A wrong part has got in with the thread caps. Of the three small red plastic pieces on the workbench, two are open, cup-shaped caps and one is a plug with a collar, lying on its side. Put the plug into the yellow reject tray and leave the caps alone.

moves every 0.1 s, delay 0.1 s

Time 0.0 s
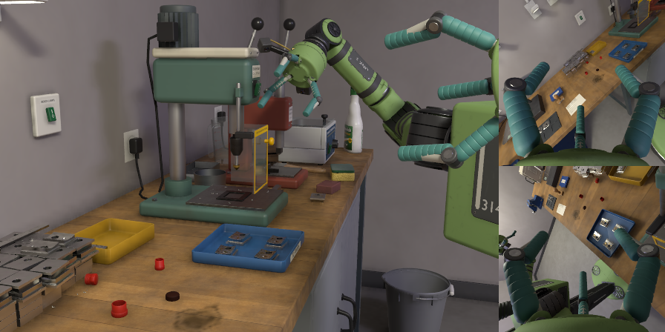C512 R516523524455554428432532566102e591542567 L538510379431520569571500571102e608561330

hold
R499500495502498501500
R498499486504495502494
R496499474508490504500
R492499464512486505493
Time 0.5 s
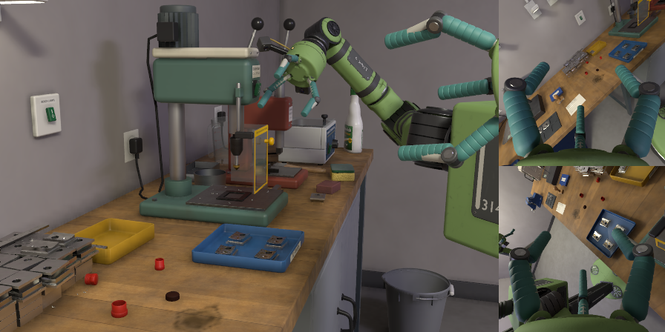C512 R515523521457555428429528564096e588541567 L538510379431520569571500571102e608561330

R487500458514484506500
R483502455515482507492
R480504455515482507500
R477505457515482507492
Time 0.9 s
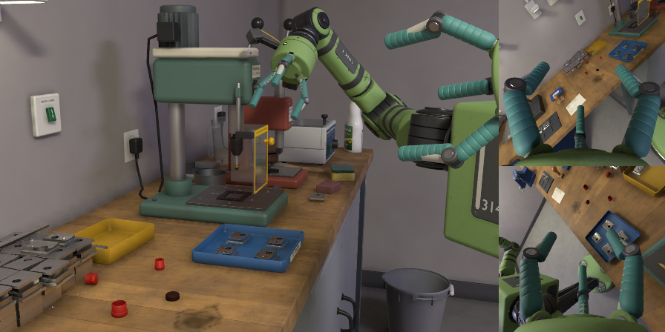C512 R510523507467564431416513553082e574536567 L538510379431520569571500571102e608561330

R475507459515482507500
R472508461515482508493
R470510463515482508500
R469512464515482507492
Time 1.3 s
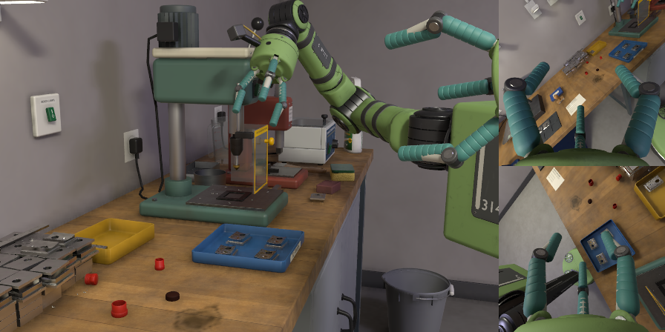C512 R502526494475574437406498535069e554532562 L538510379430520569571500571102e608561330

R467514466515482507500
R466515467515482507493
R465516469515482508500
R465517471515482508493e455500461
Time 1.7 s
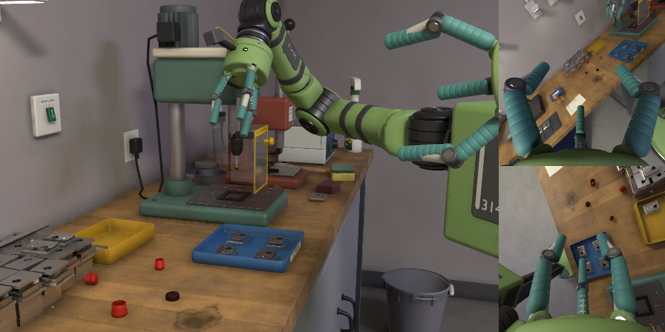C512 R491530483481582446402486514055e535533551 L538510379430520569571500571102e608561330

R465518473516482508500e460497460
R464519474516482507492
R464521475516482507500
R463522476515482507493
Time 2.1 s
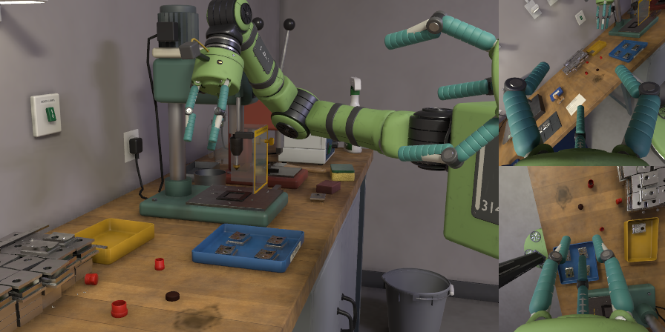C512 R479536474484589458403478490040e523532538 L538510379430520569571500571102e608561330

R463523477515482508500
R463525479515482508500
R463526480516482508500
R463528481516482508500
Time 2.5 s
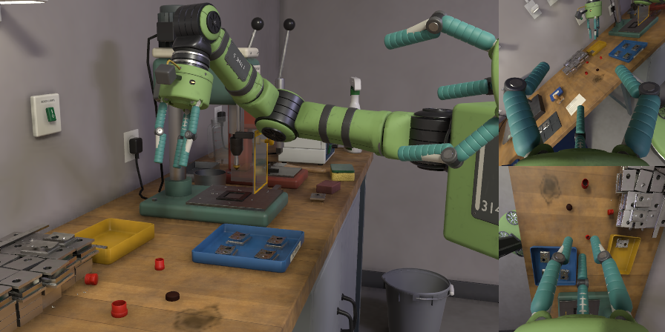C512 R467544467485594470409475467034e515532525 L538510379431520569571500571102e608561330

R464530483516482508500
R465531484515482508500
R466534486515482508500
R467536487515482508500
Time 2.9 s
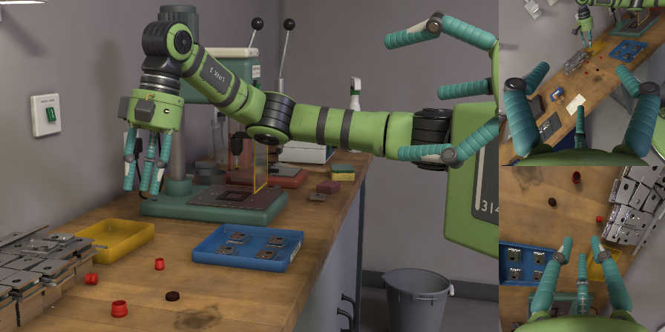C512 R456554462482597484420476444034e510532514 L538510379431520569571500571102e608561330

R469540488514484507500
R472543490511486506500
R478542493508491505500
R484536496504495503500
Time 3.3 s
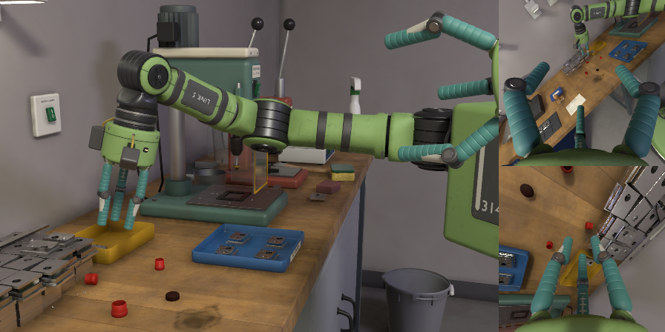C512 R446567458477597494433480429034e508535506 L538510379431520569571500571102e608561330

R491525498
R495513499500499501500
hold
hold
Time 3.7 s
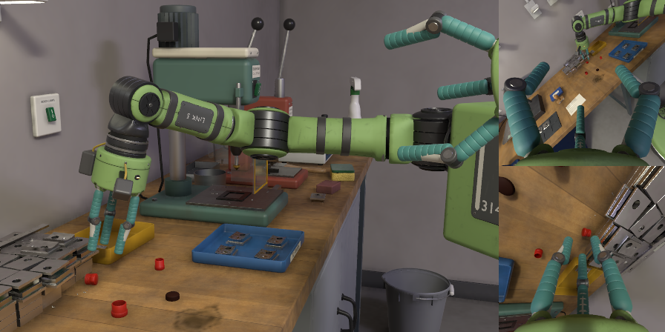C512 R444574458476597495434480427034e508538505 L538510379431520569571500571102e608561330

hold
R500501500
R499506499
R498513499
R496522499
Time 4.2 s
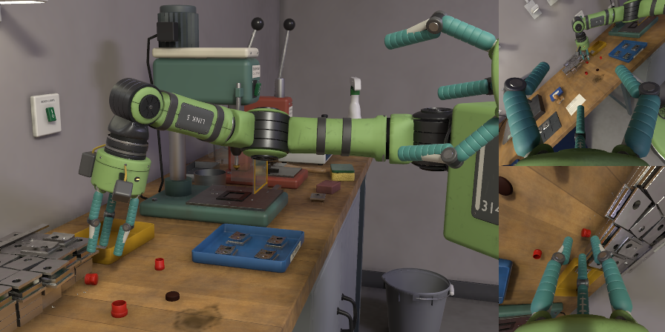C512 R444575457476597495434480427034e508538505 L538510379431520569571500571102e608561330

R494528499
R494528499
R495524499499499500500
R497517499
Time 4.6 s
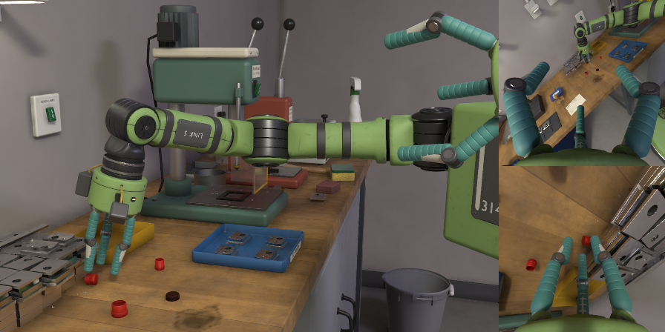C512 R442584457476597495434480427034e508542504 L538510379431520569571500571102e608561330

R498510499
R499505500
hold
hold
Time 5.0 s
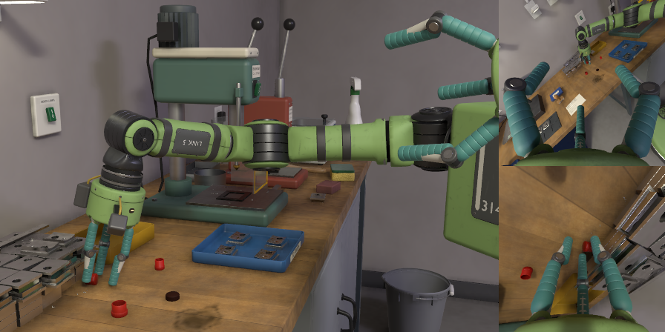C512 R441586457476597494435479427034e508543504 L538510379431520569571500571102e608561330

hold
R500500500500500500486
hold
hold
hold
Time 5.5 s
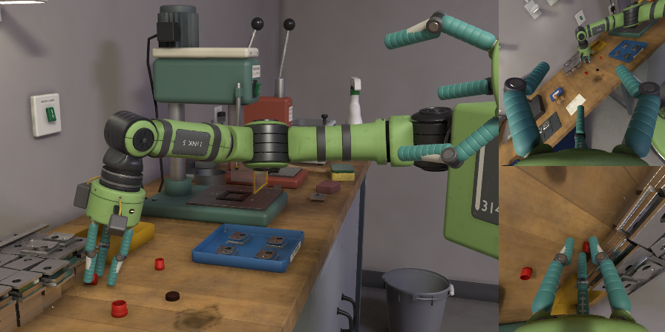C512 R441586457476597494435479427023e508543504 L538510379431520569571500571102e608561330

R500499500
R501495500
R503489500
R505479501
R506471502
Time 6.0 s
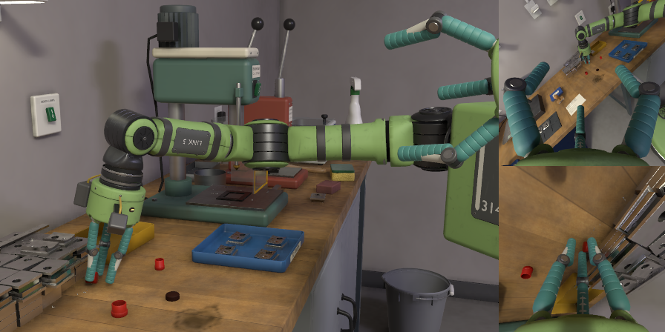C512 R442585457476597494435479427023e508542505 L538510379431520569571500571102e608561330

R506469502
R506472501
R504482501
R502491500
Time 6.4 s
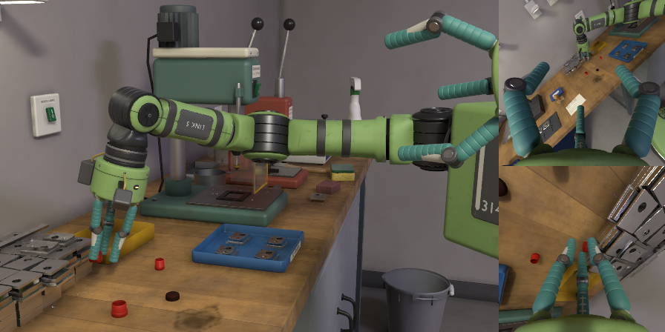C512 R444575458476597494435479427023e508538505 L538510379431520569571500571102e608561330

hold
hold
hold
R503489505504499499500
